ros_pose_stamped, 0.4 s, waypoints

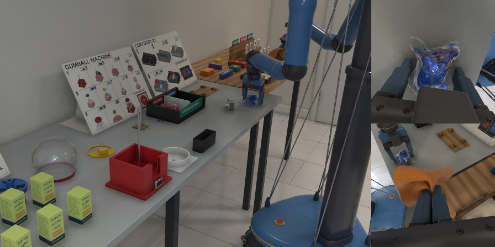R 537 -123 972, -3 79 -61, 99 12 10, 7. L 388 139 798, 9 -15 -98, -87 -49 0, 75. Base. Camera -1175 1435 1508, 79 -47 -39, -49 -87 4
right_pose: {position: {x: 0.5373, y: -0.1226, z: 0.9721}, orientation: {x: -0.580, y: -0.683, z: -0.326, w: 0.301}}
right_gripper: {position: 0.0073}
left_pose: {position: {x: 0.3882, y: 0.1389, z: 0.7981}, orientation: {x: 0.860, y: -0.503, z: 0.076, w: 0.044}}
left_gripper: {position: 0.0745}
base: {forward: 0.0000, left: 0.0000, turn_left: 0.000}

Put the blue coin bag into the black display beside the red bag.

right_pose: {position: {x: 0.5375, y: -0.1226, z: 0.9723}, orientation: {x: -0.578, y: -0.685, z: -0.327, w: 0.301}}
right_gripper: {position: 0.0043}
left_pose: {position: {x: 0.3882, y: 0.1384, z: 0.7976}, orientation: {x: 0.860, y: -0.503, z: 0.076, w: 0.044}}
left_gripper: {position: 0.0685}
base: {forward: 0.0000, left: -0.0002, turn_left: 0.000}
